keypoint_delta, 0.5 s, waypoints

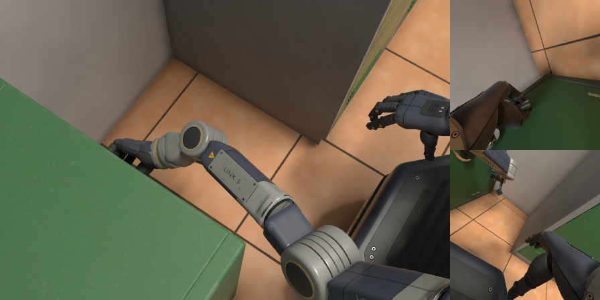R 326 889 370, 0 100 0, -83 0 56, 96, tips 15 -12 123, 21 106 124, 4 106 125, -13 107 122, -28 104 102. L -220 1001 315, -67 43 -60, 48 -36 -80, 0, tips 16 -47 120, 22 -51 125, 5 -43 121, -9 -35 113, -27 -52 109. Camera 1187, 0 93 36, 100 0 0

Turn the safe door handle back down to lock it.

R500500500 L481478517498533525491521534t505473485i496520490m500500500r498490507l500500500
